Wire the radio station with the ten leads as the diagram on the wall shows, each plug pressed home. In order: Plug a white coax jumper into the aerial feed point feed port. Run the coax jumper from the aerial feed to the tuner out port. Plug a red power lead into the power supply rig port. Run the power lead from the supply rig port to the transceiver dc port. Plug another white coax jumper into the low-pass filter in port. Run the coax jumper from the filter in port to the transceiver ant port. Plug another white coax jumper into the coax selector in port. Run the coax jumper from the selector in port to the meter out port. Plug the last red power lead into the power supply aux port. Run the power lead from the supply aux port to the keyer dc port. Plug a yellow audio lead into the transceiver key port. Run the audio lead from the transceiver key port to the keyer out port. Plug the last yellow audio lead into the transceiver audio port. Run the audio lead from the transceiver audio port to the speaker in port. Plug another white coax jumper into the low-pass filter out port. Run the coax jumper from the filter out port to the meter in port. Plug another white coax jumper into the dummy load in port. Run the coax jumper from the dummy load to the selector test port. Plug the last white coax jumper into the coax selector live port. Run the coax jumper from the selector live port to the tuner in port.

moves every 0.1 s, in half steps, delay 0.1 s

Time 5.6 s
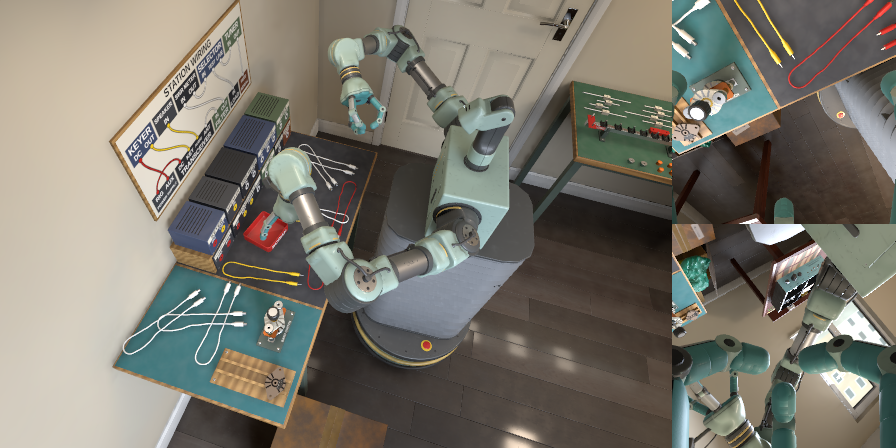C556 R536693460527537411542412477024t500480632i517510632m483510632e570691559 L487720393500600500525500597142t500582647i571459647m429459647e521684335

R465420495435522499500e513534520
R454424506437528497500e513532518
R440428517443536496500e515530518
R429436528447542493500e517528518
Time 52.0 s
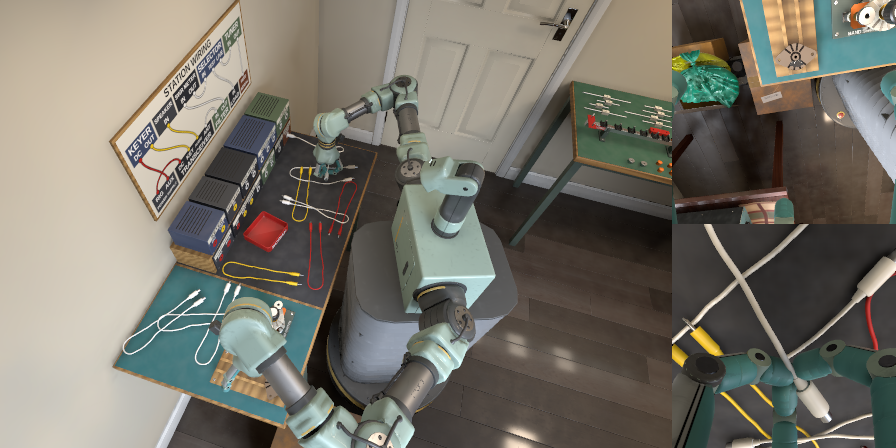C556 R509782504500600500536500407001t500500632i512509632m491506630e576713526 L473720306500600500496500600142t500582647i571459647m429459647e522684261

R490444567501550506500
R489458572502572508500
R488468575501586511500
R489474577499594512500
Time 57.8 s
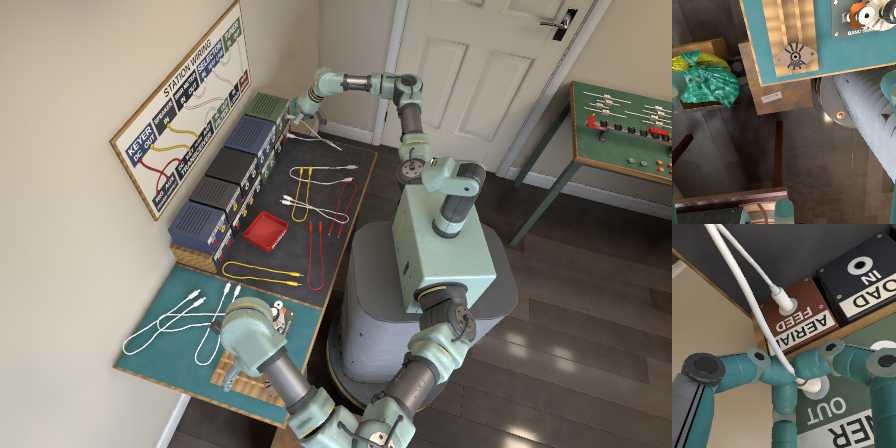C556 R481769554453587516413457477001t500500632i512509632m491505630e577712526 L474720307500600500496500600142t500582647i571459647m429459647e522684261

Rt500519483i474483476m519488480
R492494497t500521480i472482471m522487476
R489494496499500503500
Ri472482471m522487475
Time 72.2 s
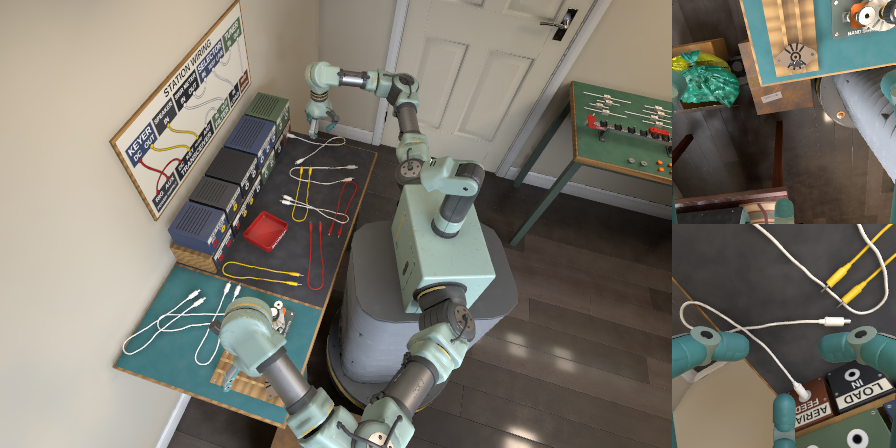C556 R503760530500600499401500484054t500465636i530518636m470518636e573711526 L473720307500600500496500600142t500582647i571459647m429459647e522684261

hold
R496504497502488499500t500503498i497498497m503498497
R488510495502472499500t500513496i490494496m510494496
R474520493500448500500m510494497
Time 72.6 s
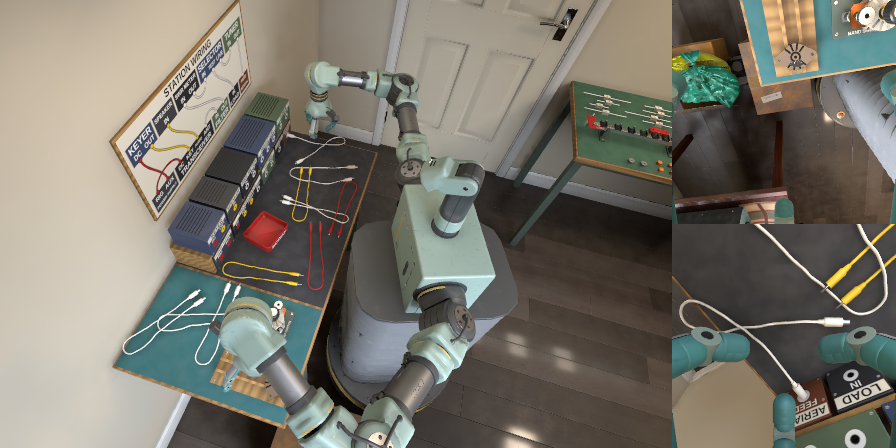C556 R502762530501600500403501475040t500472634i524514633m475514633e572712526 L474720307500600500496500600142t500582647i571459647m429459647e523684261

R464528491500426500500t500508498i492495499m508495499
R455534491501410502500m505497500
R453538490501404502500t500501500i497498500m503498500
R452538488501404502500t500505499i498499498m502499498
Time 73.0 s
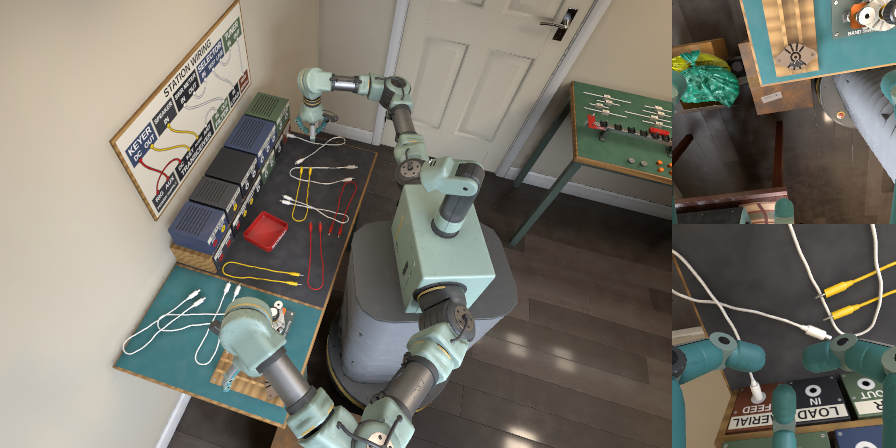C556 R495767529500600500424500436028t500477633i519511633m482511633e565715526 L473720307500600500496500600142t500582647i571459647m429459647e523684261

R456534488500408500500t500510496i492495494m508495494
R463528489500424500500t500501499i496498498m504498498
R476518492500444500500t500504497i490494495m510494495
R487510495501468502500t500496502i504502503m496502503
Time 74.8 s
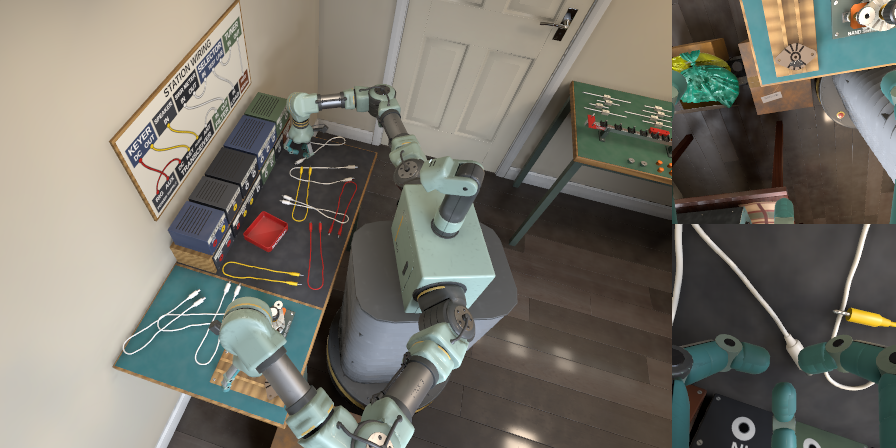C556 R487791527500600500464500407023t500480633i517510633m483510633e557722525 L473720307500600500496500600142t500582647i571459647m429459647e523684261

R502532499
R501524497
R502516499
R504508498
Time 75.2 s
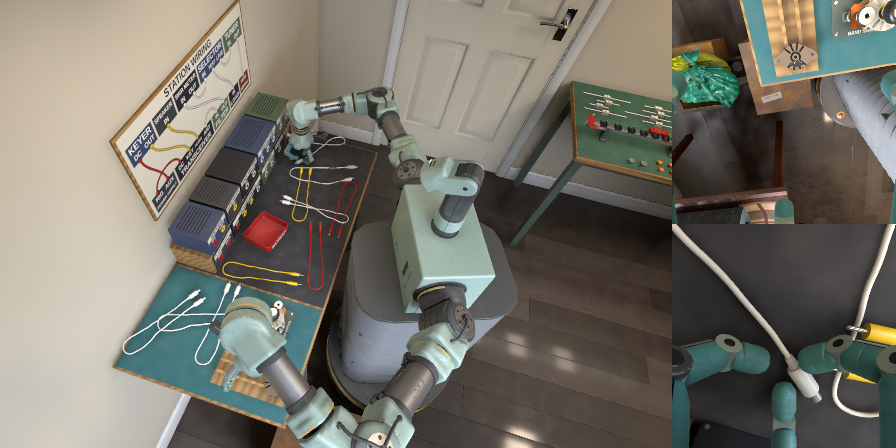C556 R487797527500600500464500407023t500480633i517510633m483510633e556724525 L473720307500600500496500600142t500582647i571459647m429459647e523684261

hold
hold
hold
hold
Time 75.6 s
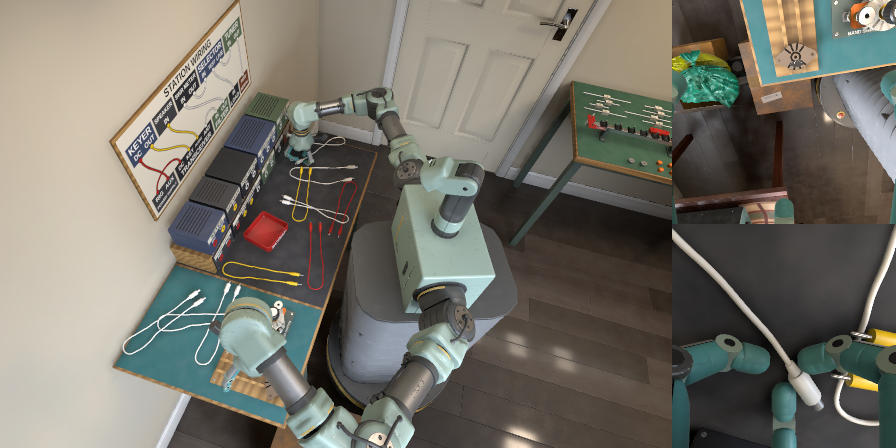C556 R487798527500600500464500407023t500480633i517510633m483510632e556724525 L474720306500600500496500600142t500582647i571459647m429459647e523684261

R502500499
R502502499
R501504497i501501500
R501506497
R502498499t500499500
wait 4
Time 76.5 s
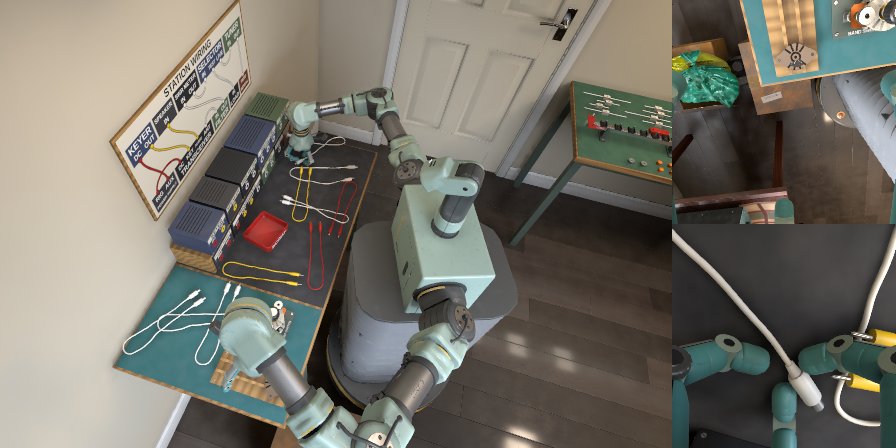C556 R487798527500600500464500407024t500480632i517510632m483510632e556724525 L473720306500600500496500600142t500582647i571459647m429459647e523684261

Rm499500501
Rt500504501i497498501m503498501
Rt500505500i496498500m504498500
Ri496497500m504497500
Rt500504500i496497500m504497500
Rt500504500i501500500m499500500
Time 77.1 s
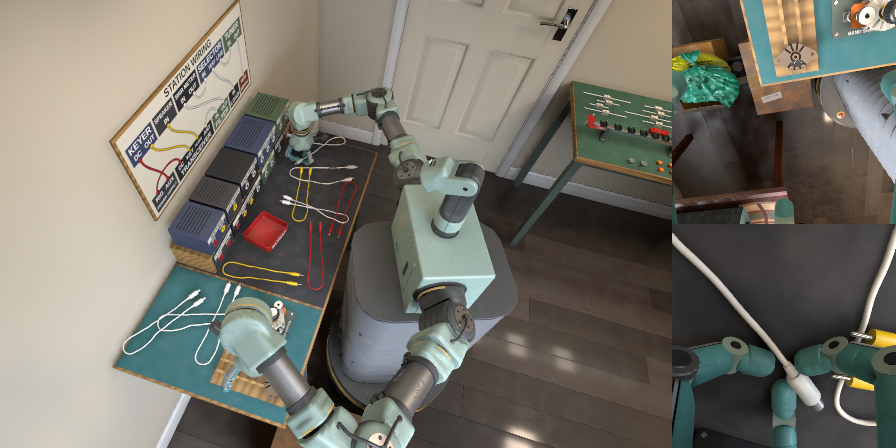C556 R487798527500600500464500407015t500485632i514508633m486508633e556724525 L473720306500600500496500600142t500582647i571459647m429459647e523684261

R502498499t500504500i501501500m499501500
Rt500504500
Rt500504500i500501500m500501500
Rt500504500
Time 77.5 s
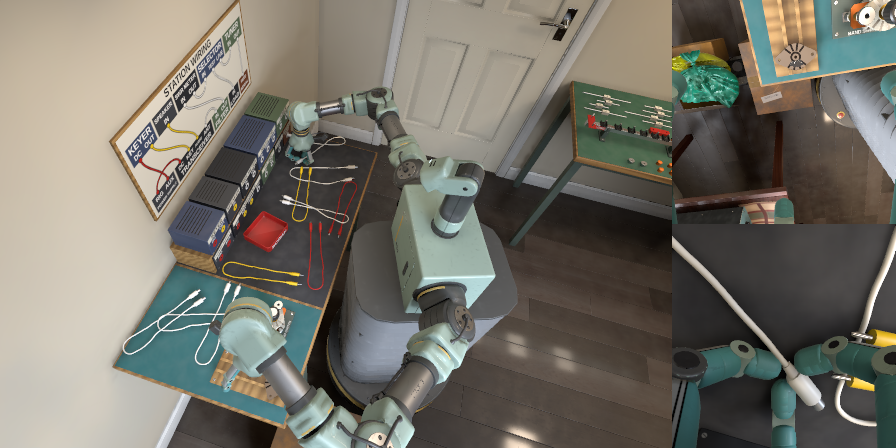C556 R487798527500600500464500407013t500491632i515509632m485508632e556724525 L473720307500600500496500600142t500582647i571459647m429459647e523684261

Rt500504500
Rt500505500
Rt500505500
Rt500505500
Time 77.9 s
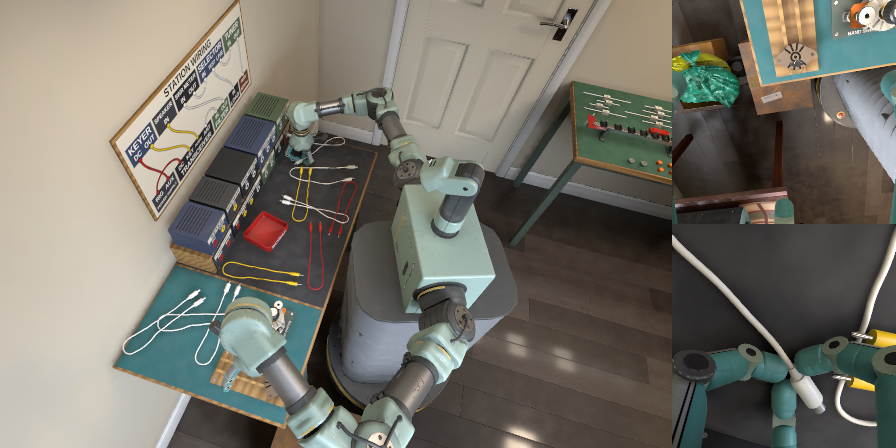C556 R487798527500600500464500407009t500495633i515509632m486508632e556724525 L473720307500600500496500600142t500582647i571459647m429459647e523684261

Rt500501500
Rt500503497i494496497m506496497
Rt500507494i489493493m511494493
Rt500509492i486491490m513492490
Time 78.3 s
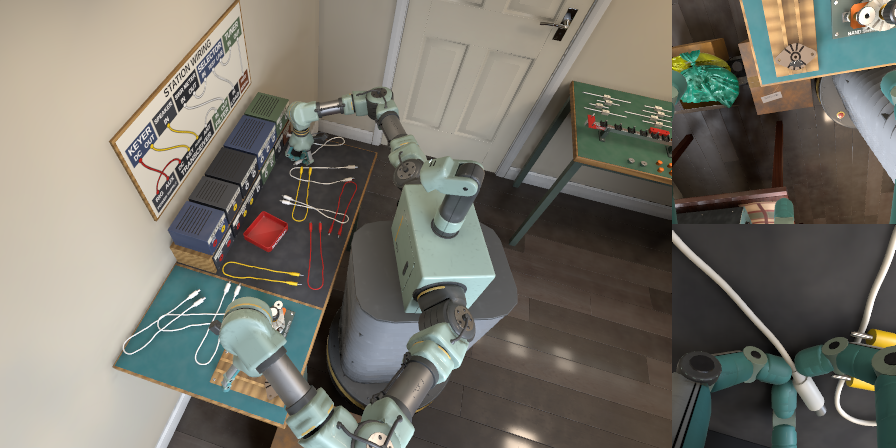C556 R487798527500600500464500407004t500498631i513508632m489506630e556724525 L473720307500600500496500600142t500582647i571459647m429459647e523684261

R502490499t500507494i489493492m509495494
R504482498t500506497i492494495m506497497
R502472499
R502462499
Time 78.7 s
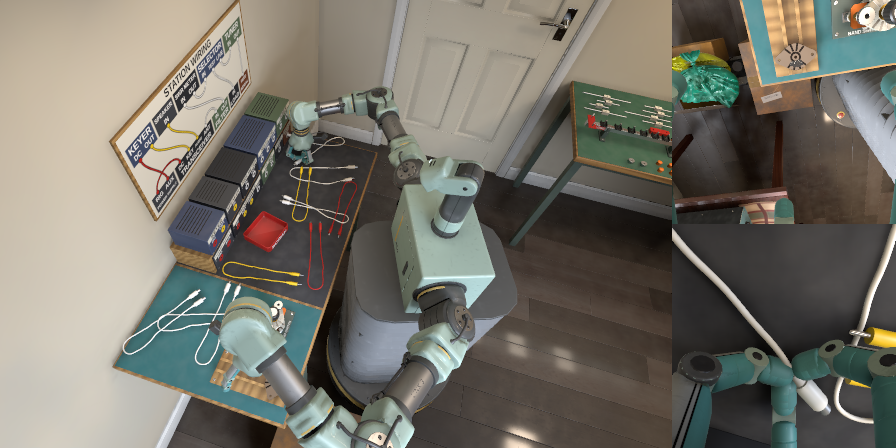C556 R487796527500600500464500407002t500499631i512508632m491505630e556723525 L473720307500600500496500600142t500582647i571459647m429459647e523684261

R502454499t500506496i491494494m506496496
R502452499i491493494
R503464496
hold
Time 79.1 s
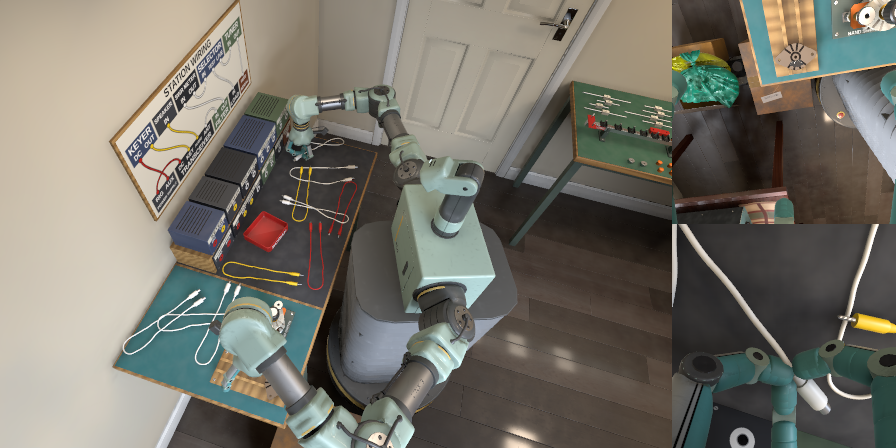C556 R487789527500600500464500407001t500499632i512508632m491505631e557721525 L473720306500600500496500600142t500582647i571459647m429459647e523684261

hold
R502496499
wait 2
R504482503t500510493i487491490m511494492
R508464507500502500500t500511491i485490488m512493490
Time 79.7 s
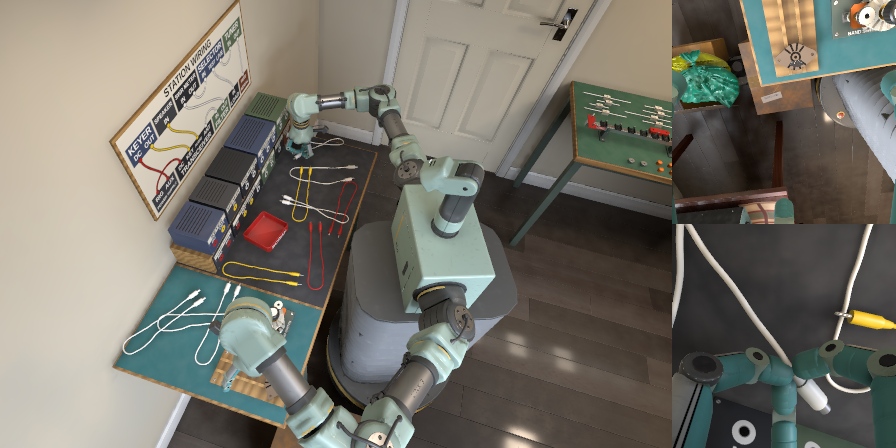C556 R487788527500600500464500407001t500499632i511508632m491506630e557721525 L473720307500600500496500600142t500582647i571459647m429459647e523684261

R515438517501510502500m513493490
R523424529502522504500
R531426541502544508500t500511492
R536436547502566513500
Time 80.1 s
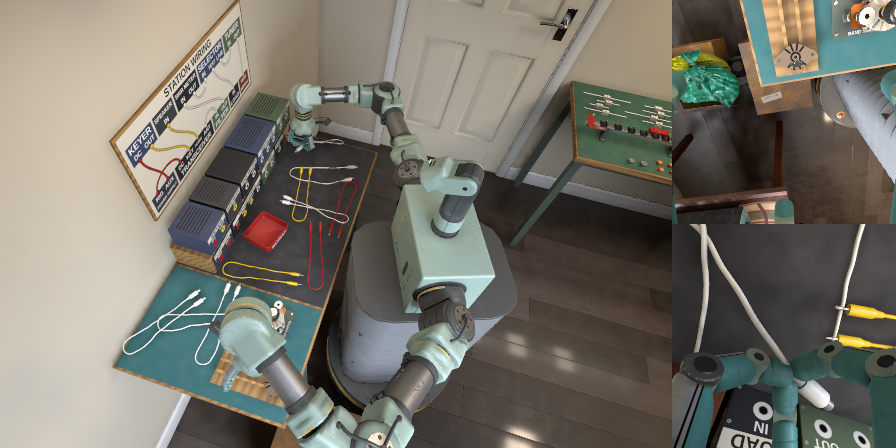C556 R491776533497600501449499414000t500499631i510508632m491506630e562717526 L473720306500600500496500600142t500582647i571459647m429459647e523684261

R540448554500584518500
R542456555498592519500m513492490
R543460557495596522500i486489488
R538464555494594521500
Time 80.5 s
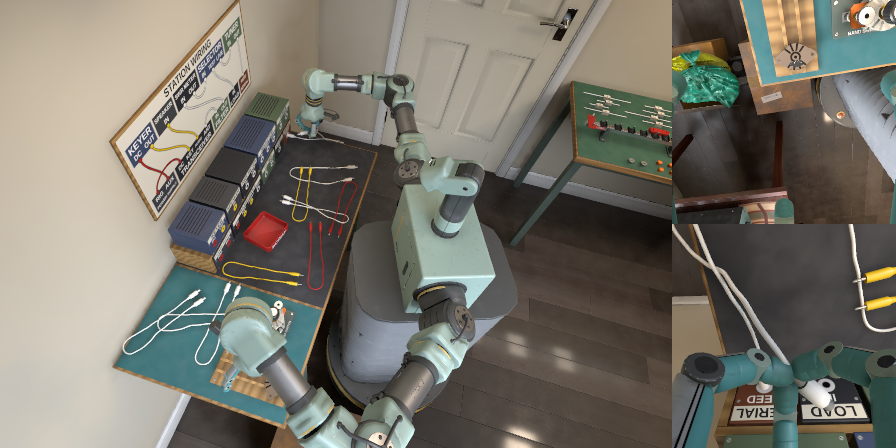C556 R496770541488599503416492447000t500500631i510508632m492506631e573710526 L474720307500600500496500600142t500582647i571459647m429459647e523684261

R517474552494580519500
R492490546494560514500t500512490i485489487m514491488
R461506539495536509500t500511491i486489488m513492489
R445518529498518505500
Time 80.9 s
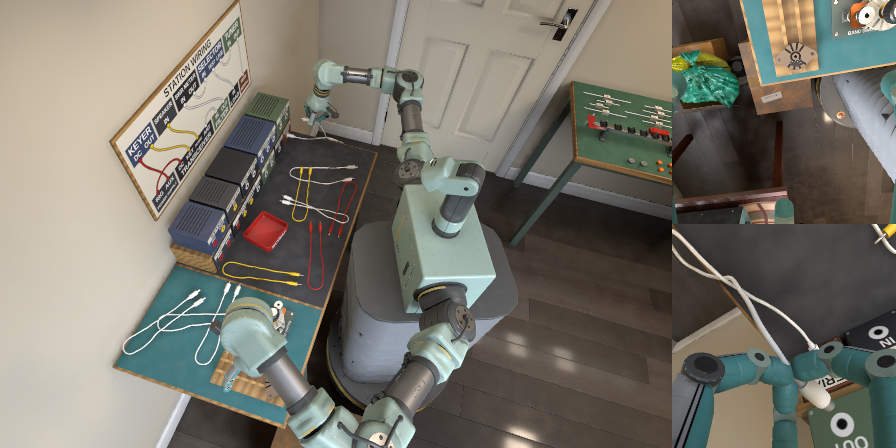C556 R496768550481598506403482484000t500500631i510508631m492506631e575708526 L474720306500600500496500600142t500582647i571459647m429459647e522684261

R447518519
R463512511
R482502504
hold
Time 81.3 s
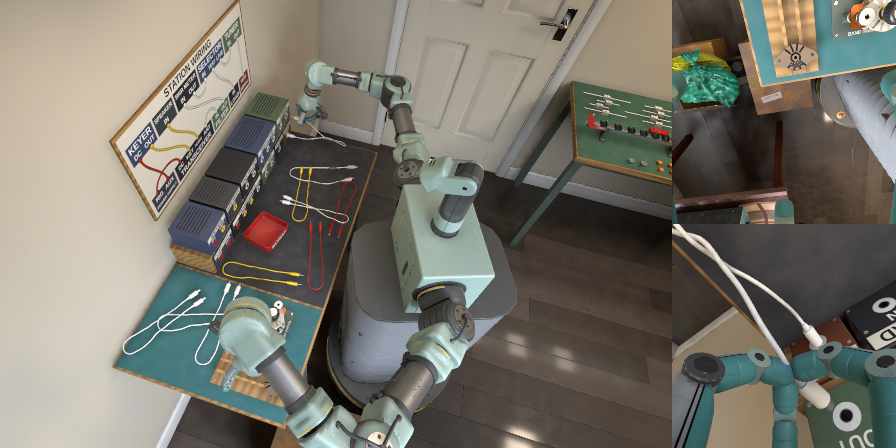C556 R488771553480598506403481487000t500500631i510508631m492506631e567714526 L473720307500600500496500600142t500582647i571459647m429459647e523684261

hold
hold
hold
hold
R501496497
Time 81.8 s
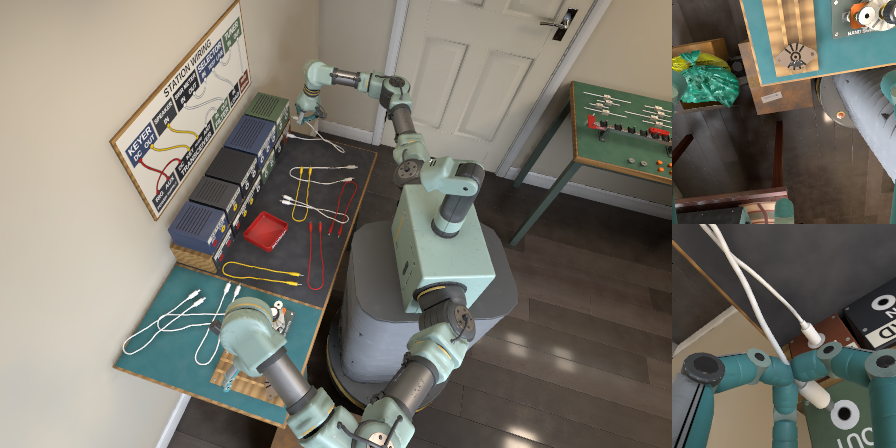C556 R488771553480598506403481487000t500500631i510508631m492506631e567714526 L473720307500600500496500600142t500582647i571459647m429459647e523684261

R498494496
R495490494
R492488493
R492488493
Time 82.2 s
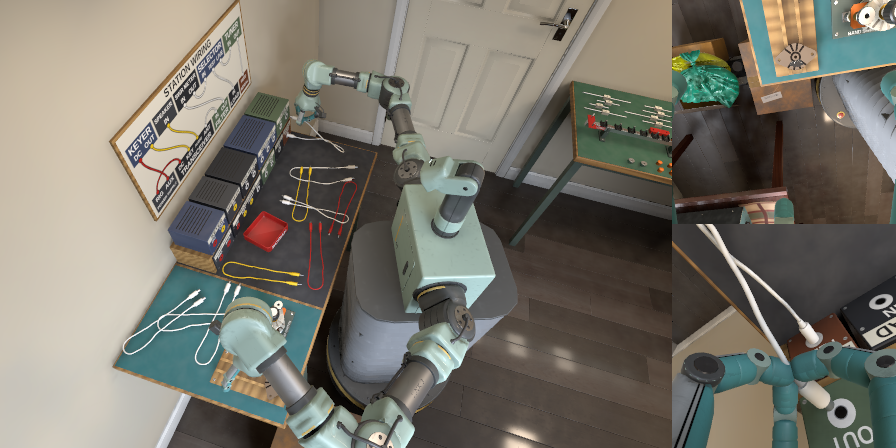C556 R487770552480598506403481487000t500500631i510508631m492506631e566714526 L473720307500600500496500600142t500582647i571459647m429459647e523684261

R490490494
R492492497
R493496499
R494500501
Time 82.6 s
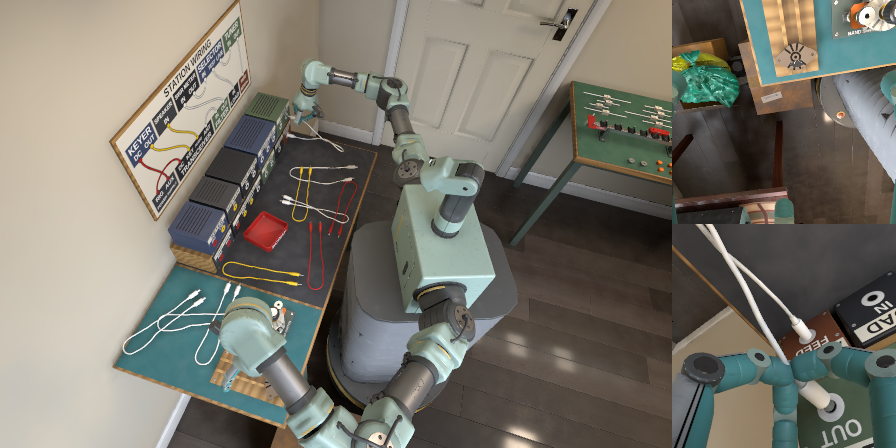C556 R485769552480598506403481487000t500500631i510508631m492506631e564715526 L473720307500600500496500600142t500582647i571459647m429459647e523684261

R493502504
R493502504
R493502504
R493500504
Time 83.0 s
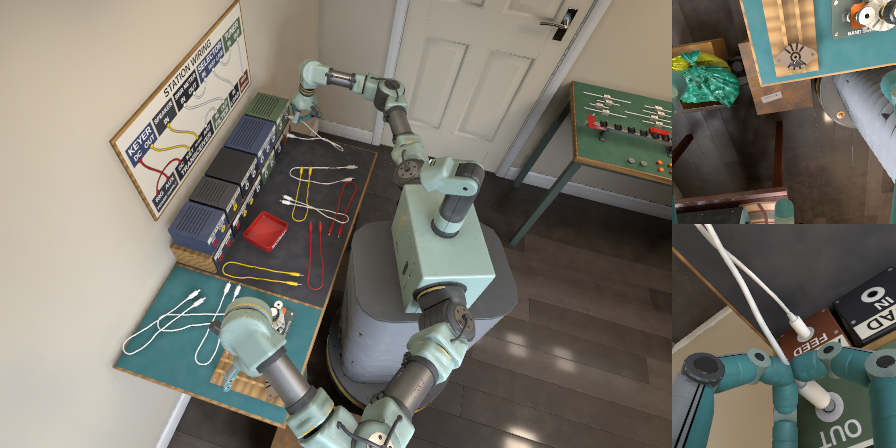C556 R484770553480598506403481487000t500500631i510508631m492506631e562716526 L473720307500600500496500600142t500582647i571459647m429459647e523684261

R494498501
R494492496i485489487m514491488
R494488492t500513489i483488485m516490486
R494486492503500505500t500515487i482487483m517489484
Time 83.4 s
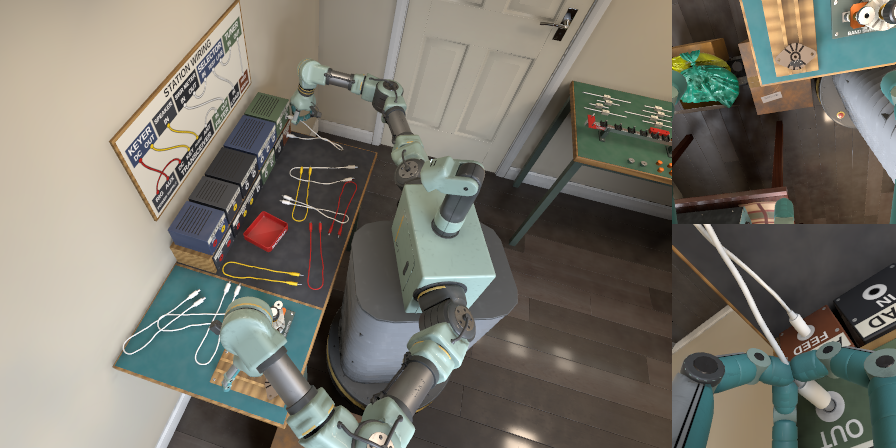C556 R483770553480598506403481487000t500499631i509507631m492505631e561717526 L474720307500600500496500600142t500582647i571459647m429459647e523684261

R494488492504498513500t500516487i481487482m518489483
R495490494509498522500
R496492495510496530500i481487482m518490483
R496494497513496536500
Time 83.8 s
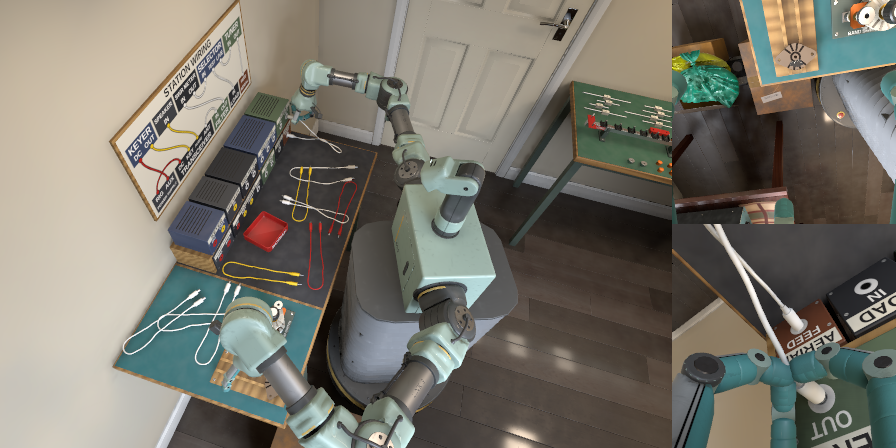C556 R482769553468594511406470484000t500500631i509507631m493503631e567713526 L474720307500600500496500600142t500582647i571459647m429459647e522684261

R497494499511496537500e560468500
R495494498510498529500t500516487
R491494500506498522500
R489494501i481487482m518491482
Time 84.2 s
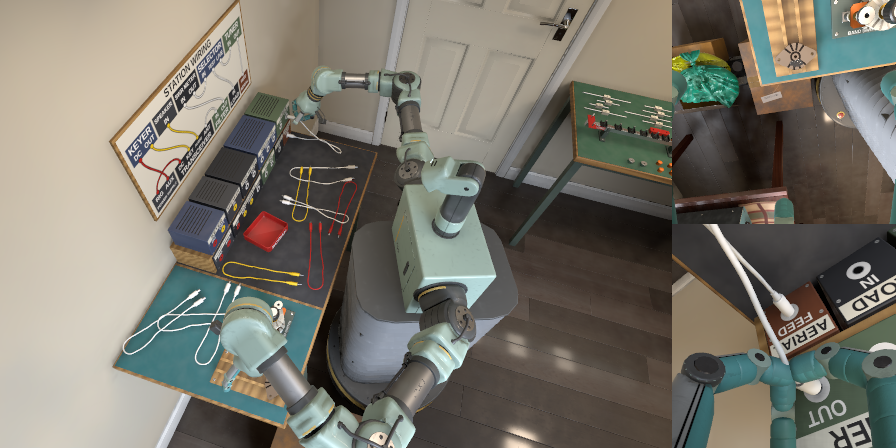C556 R482769553454588516412457481000t500500631i509507631m493503631e576709526 L474720307500600500496500600142t500582647i571459647m429459647e522684261

R487492500t500515488i482488484m516492484
Rt500513490i485489487m514493487
R501498497500500500500t500511492i488491490m511495490
Rt500508495i491493493m507497493
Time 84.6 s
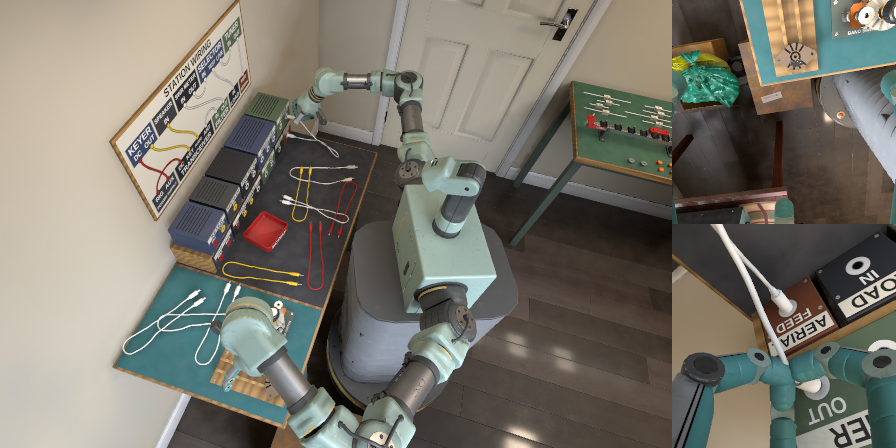C556 R482769553453587516412456480000t500500631i509507631m493503631e577708526 L474720307500600500496500600142t500582647i571459647m429459647e522684261

R501498497t500506497i495495496m504499496
Rt500504498i497496498m502500498
Ri496496497
Rt500505498i495495497m504499497
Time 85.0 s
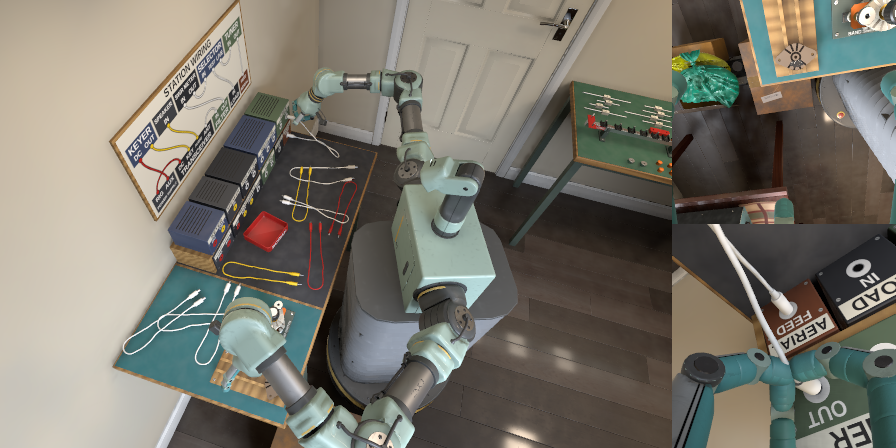C556 R482769553454587515412457480000t500500632i510507632m492503632e577708526 L474720306500600500496500600142t500582647i571459647m429459647e522684261

Rt500506497i494495496m504499496
R499492498i493494495m505498495
R497492499t500507496m506498495
R496490497499500503500i492493494
R495490498500502504500t500507495i491493493m507497494
R493490499t500508494m508497493
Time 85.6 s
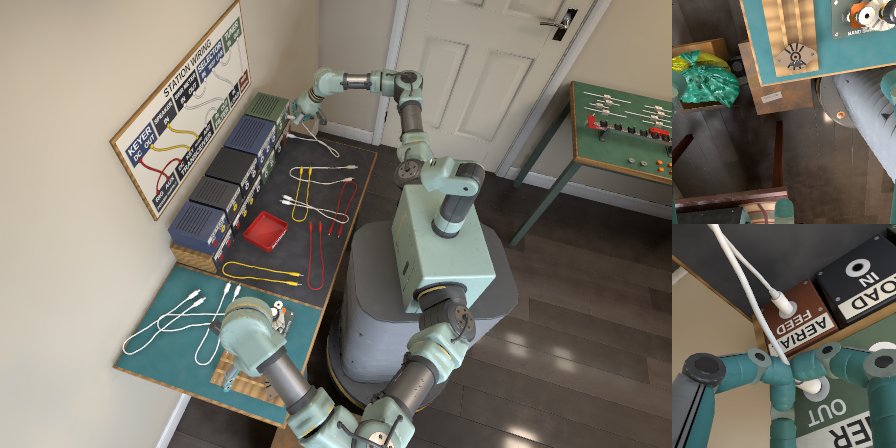C556 R482768553453587515412456480000t500500632i510508632m492503632e577708526 L474720307500600500496500600142t500582647i571459647m429459647e522684261

R491490500i490492492m509496493
R487492502t500509494i489492492m509496492
R483492502t500510493i488491491m510496491
R481494503i488491490m511496491
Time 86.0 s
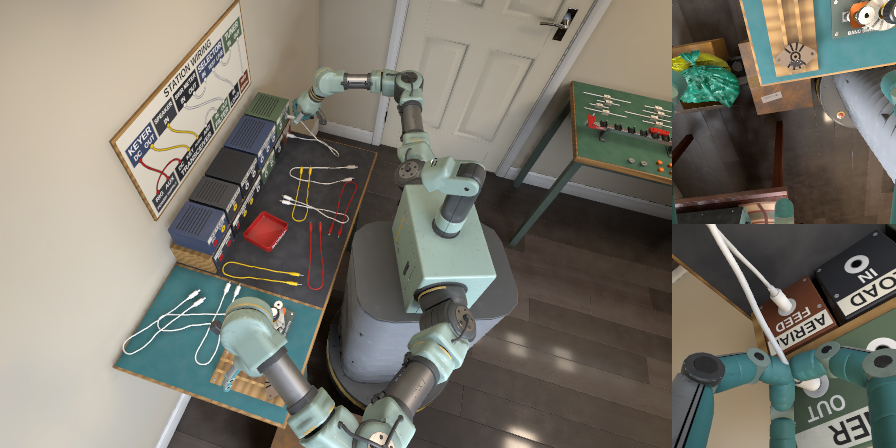C556 R482768553453587516412456481000t500499632i509507632m492503632e577708526 L474720307500600500496500600142t500582647i571459647m429459647e522684261

R479494502
R475494503t500512492i487491489m512495490
R472494502
R470494503t500514491i485491488m513495488
